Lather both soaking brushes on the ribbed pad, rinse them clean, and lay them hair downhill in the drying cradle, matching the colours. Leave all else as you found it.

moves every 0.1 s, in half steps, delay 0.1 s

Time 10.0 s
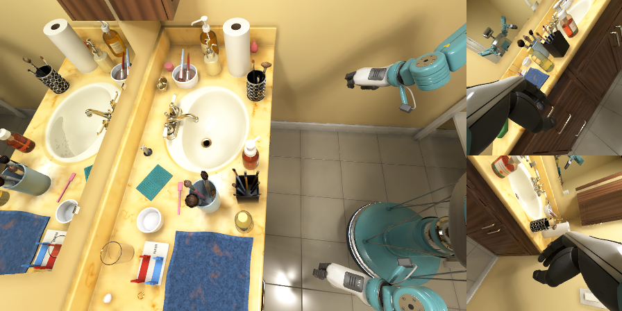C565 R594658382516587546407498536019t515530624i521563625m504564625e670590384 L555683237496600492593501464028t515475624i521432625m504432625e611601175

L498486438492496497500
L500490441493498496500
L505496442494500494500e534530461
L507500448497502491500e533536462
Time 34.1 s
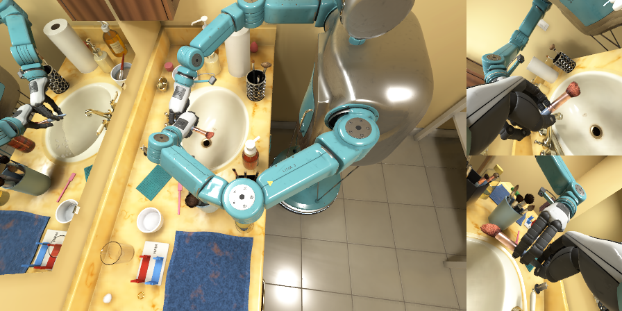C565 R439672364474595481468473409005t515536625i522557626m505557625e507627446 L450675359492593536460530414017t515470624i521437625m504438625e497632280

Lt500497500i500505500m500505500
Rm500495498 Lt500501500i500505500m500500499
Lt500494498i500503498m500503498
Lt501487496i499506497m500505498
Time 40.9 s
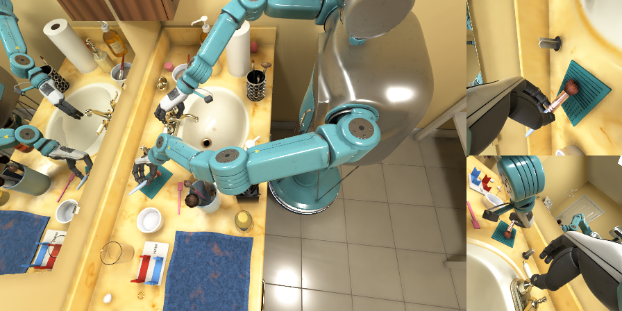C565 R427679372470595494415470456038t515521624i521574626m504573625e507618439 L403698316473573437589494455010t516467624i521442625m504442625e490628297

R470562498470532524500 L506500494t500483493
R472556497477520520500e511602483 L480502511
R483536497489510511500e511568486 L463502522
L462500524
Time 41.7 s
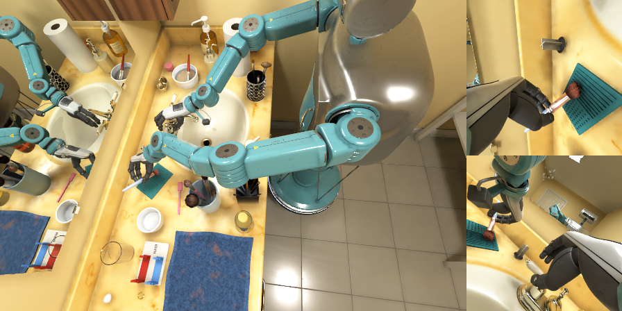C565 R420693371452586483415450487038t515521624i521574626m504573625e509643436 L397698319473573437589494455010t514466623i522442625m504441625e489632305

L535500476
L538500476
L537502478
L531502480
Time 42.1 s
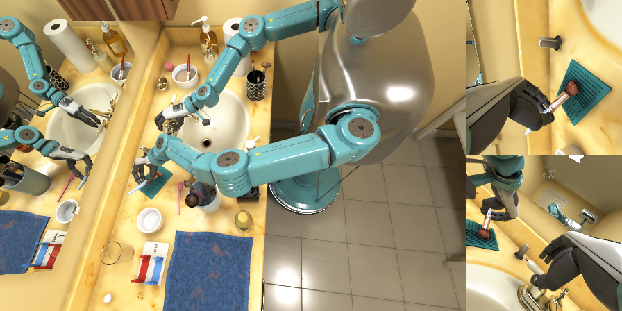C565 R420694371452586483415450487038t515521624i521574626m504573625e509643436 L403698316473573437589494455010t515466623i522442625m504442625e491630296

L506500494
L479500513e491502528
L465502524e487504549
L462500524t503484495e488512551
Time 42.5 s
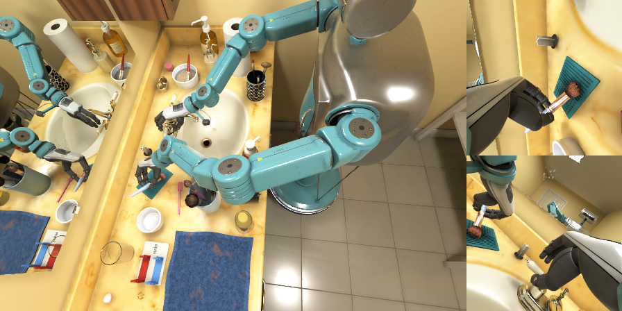C565 R420694371452586483415450487038t515521624i521574626m504573625e509643436 L405698315473573437589494455010t514466623i522442625m504441626e491629294

L463500522
L469500520
L493502504
L520500486
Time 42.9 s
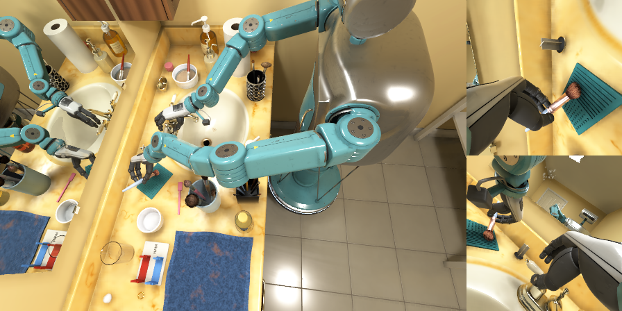C565 R420694371452586483415450487038t515521624i521574626m504573625e509643436 L397698319473573437589494455010t514467624i522443625m504441626e489632305

L535500476
L537500478
L537502478
L531502480
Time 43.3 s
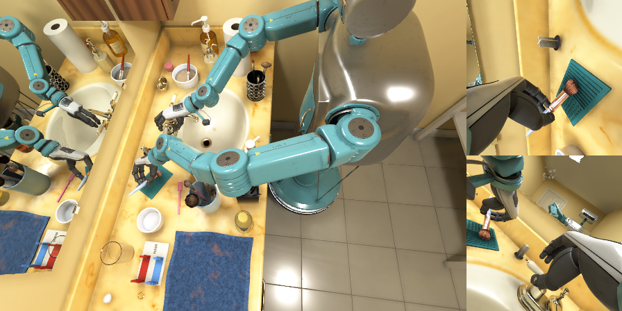C565 R420694371452586483415450487038t515521624i521574626m504573625e509643436 L403698316473573437589494455010t516466624i522442625m504442625e491630297

L506500494
L480502511
L466502522
L462500524
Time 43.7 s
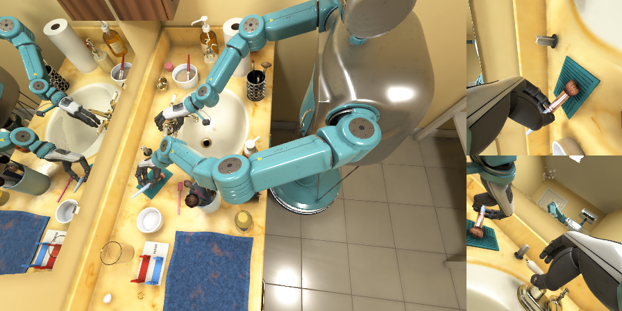C565 R420694371452586483415450487038t515521624i521574626m504573625e509643436 L405698314473573437589494455010t515467624i522442625m504442625e491629294

L462500524
L467502521
L493500504e497498511
L520500486t504483494m501508496e504480470
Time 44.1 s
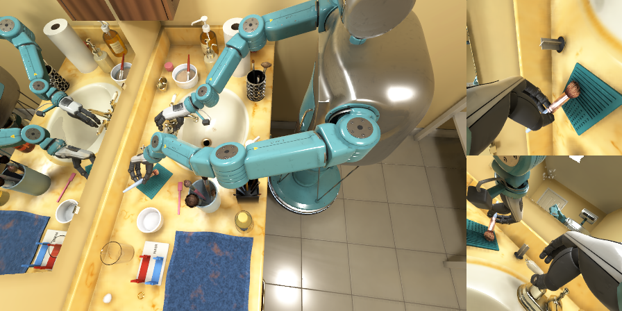C565 R420694371452586484415450487038t515521624i521574626m504573625e509643436 L397699319474573437589494455010t514467624i522442625m504441625e489633305

L535500476
L538500476
L538502476t500483494m500505497
L531500480
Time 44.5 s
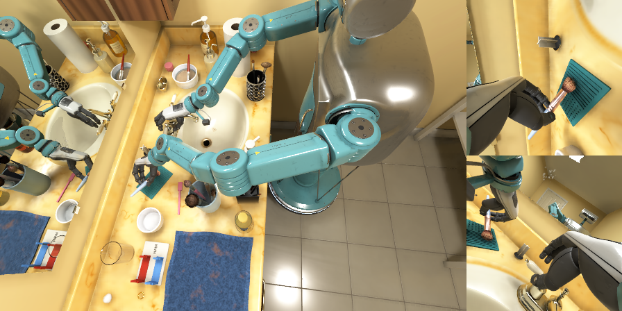C565 R420694371452586483415450487038t515521624i521574626m504573625e509643436 L403699316473573437589494455009t518466624i522441625m504443625e491630297

L506502494
L482502510
L480500514
L491500508
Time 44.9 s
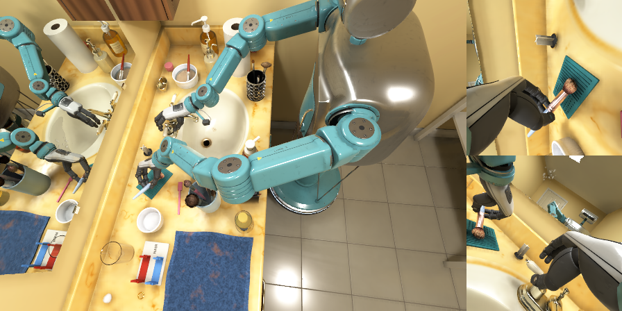C565 R420694371452586483415450487038t515521624i521574626m504573625e509643436 L405699314473573437589494455010t516466624i522442625m504442625e491629294

hold
hold
L482500513
L465502524
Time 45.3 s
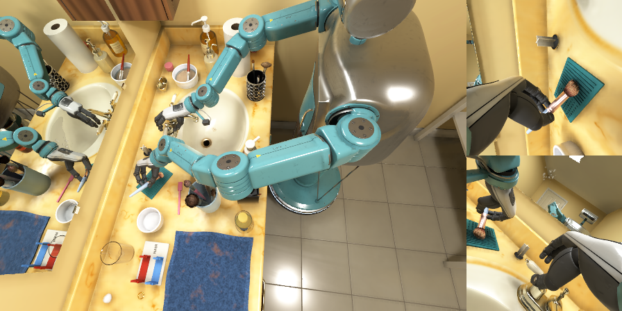C565 R420694371452586483415450487038t515521624i521574626m504573625e509643436 L404699315473573437589494455010t515466623i522442625m504441625e491630296

L460502528
L467500521
L493500504
L520500486e504480470
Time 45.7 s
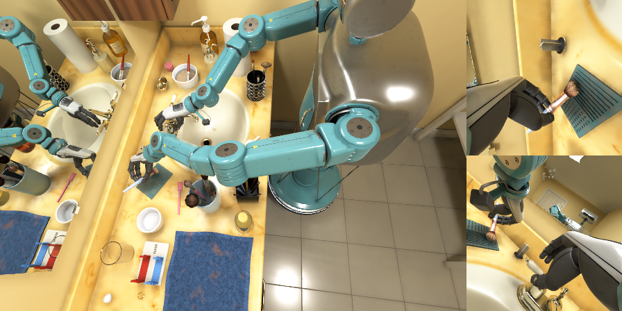C565 R420694371452586484415450487038t515521624i521574626m504573625e509643436 L396699320473573437589494455010t515466623i522442625m504441625e489634306

L535500476
L538500476
L538502476
L531502480
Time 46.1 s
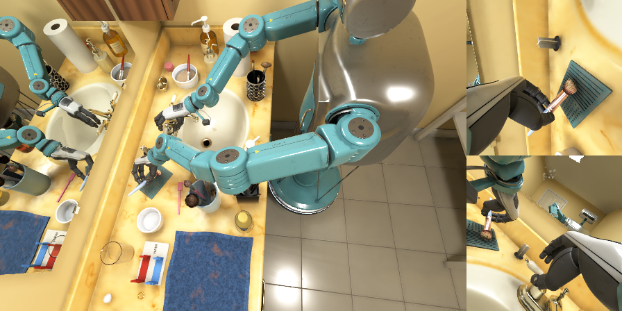C565 R420694371452586483415450487038t515521624i521574626m504573625e509643436 L402699316473573437589494455010t516466624i522442625m504442625e490630298

L506502494
L479500513
L465500524
L462500524
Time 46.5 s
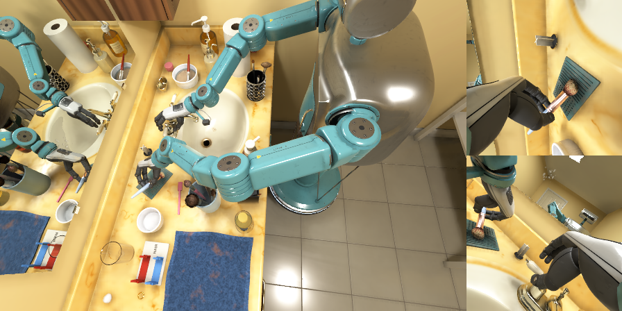C565 R420694371452586483415450487038t515521624i521574626m504573625e509643436 L404699315473573437589494455010t515466624i522442625m504441625e491629296

L462502521
L467502518
L493500504
L521500487e503480469
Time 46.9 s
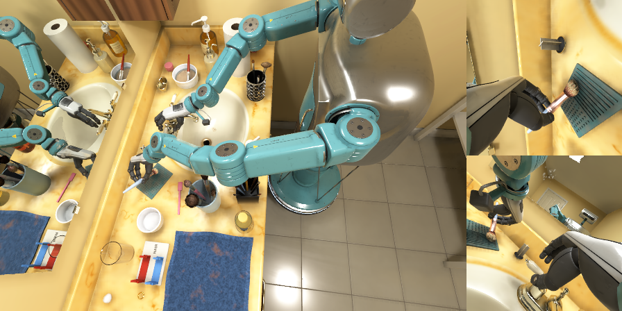C565 R420694371452586484415450487038t515521624i521574626m504573625e509643436 L396699320474573437589494455010t514466623i522442625m504441625e489634307

L535500476t504483495i498511496
L538502476
L537502478
L531500480
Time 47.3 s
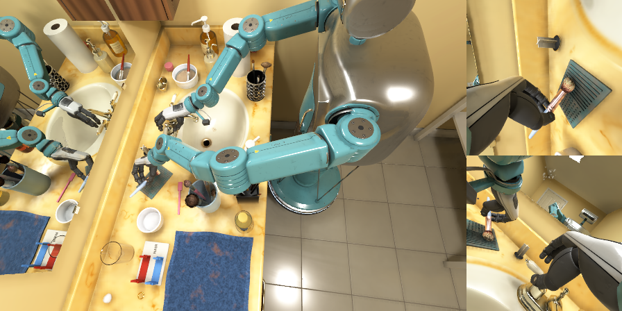C565 R420694371452586483415450487038t515521624i521574626m504573625e509643436 L402699316473573437589494455009t517466624i520441625m504443624e490630298

L507500496t500484494m501504499
L479500513
L463502522
L463502522
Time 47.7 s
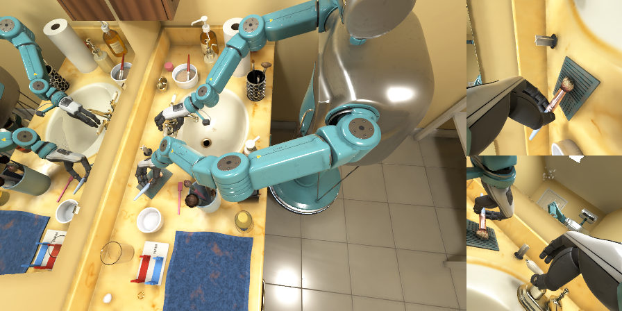C565 R420694371452586483415450487038t515521624i521574626m504573625e509643436 L404699315473573437589494455009t517466624i520441625m505442625e491629296

L463500522
L467500518
L493500504
L521500487t500484494e503480469
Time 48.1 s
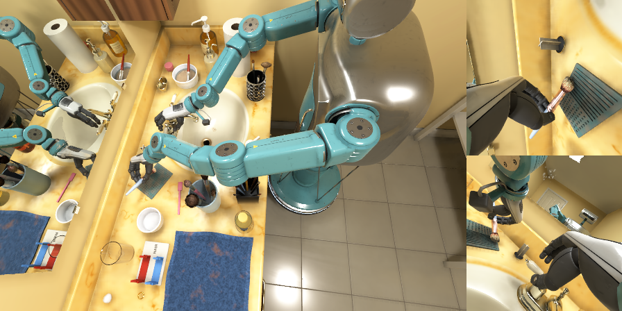C565 R420694371452586484415450487038t515521624i521574626m504573625e509643436 L396700319474573437589494455009t516466624i520441625m505442625e489634307

L535500476
L538500476
L537502478
L531500480
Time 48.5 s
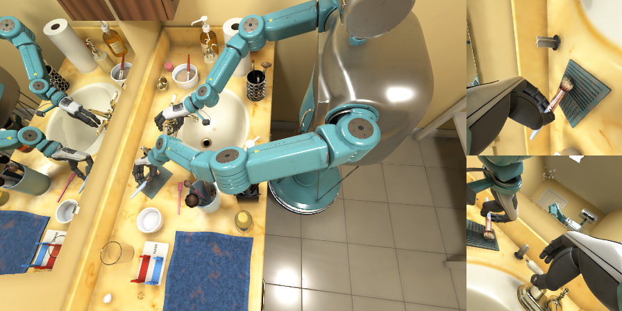C565 R420694371452586483415450487038t515521624i521574626m504573625e508643436 L402700316473573437589494455009t516466624i520441625m505442625e490630298

L507502496
L479500513
L465502524
L462502524
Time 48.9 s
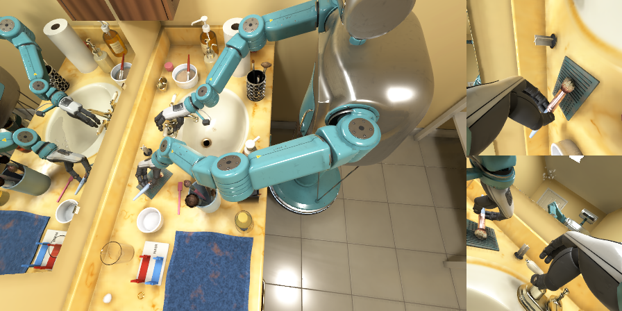C565 R420694371452586483415450487038t515521624i521574626m504573625e508643436 L404700315473573437589494455009t515466624i520441625m505442625e491630296

L462500521
L467500518
L493500504
L521500487e504480470
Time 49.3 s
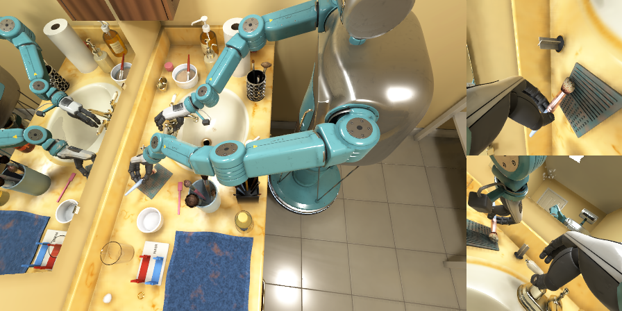C565 R420694371452586484415450487038t515521624i521574626m504573625e508643436 L396700319474573437589494455009t515466624i520441625m505442625e489634307

L535498476e507470451
L538500476
L537502478
L531500480
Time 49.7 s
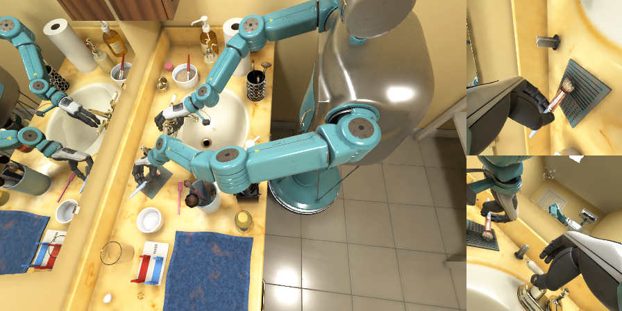C565 R420694371452586483415450487038t515521624i521574626m504573625e509643436 L402700316473572437589494455009t515466624i520441625m505442625e490630299

L507502496
L482502510
L480500514
L491500506
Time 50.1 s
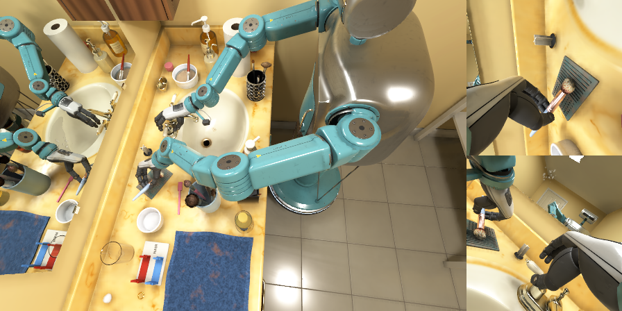C565 R420694371452586483415450487038t515521624i521574626m504573625e509643436 L404700315473573437589494455009t515466624i520441625m505442625e491629296

hold
hold
L484500510
L469500520
